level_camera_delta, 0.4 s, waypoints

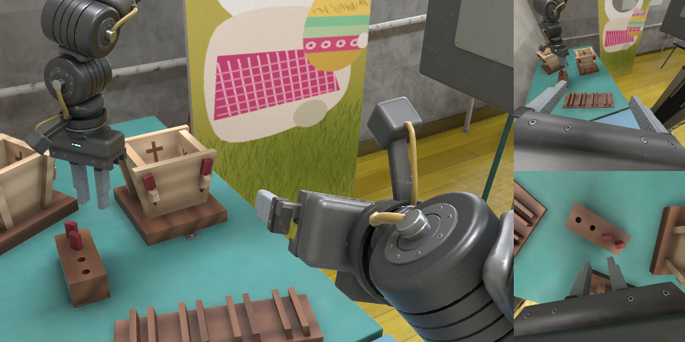R -268 483 790, -4 100 -1, -93 -3 36, 28. L 63 277 425, -21 38 90, 96 25 12, 110. Base. Camera 617, 0 48 88, 100 0 0

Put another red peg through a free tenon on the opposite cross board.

R461530473490519501500 L500500500
